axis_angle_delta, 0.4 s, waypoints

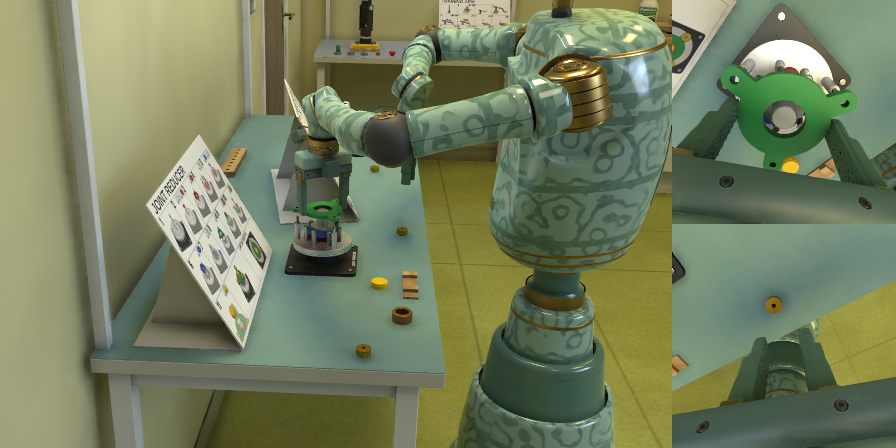R 330 -161 960, 0 -1 -100, -22 -98 1, 29. L 503 26 949, 0 -1 -100, -83 -55 1, 83. Base. Camera 307 1572 1538, 10 -92 -37, -99 -11 2

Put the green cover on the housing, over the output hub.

right position: 0.0 0.0 0.0
left position: 0.0 0.0 -1.0; rotation: -0.47 -0.81 -0.36 0.1; gripper: 7.3
base: 0.0 0.0 0.0
